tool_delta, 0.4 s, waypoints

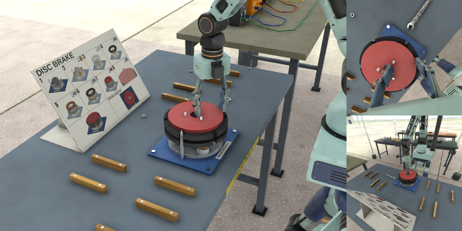R 101 630 1035, 0 100 1, 94 0 35, 72. Base. Camera 758, -1 53 84, 100 3 0

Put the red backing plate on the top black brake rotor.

R500500503499501500510 B500500500
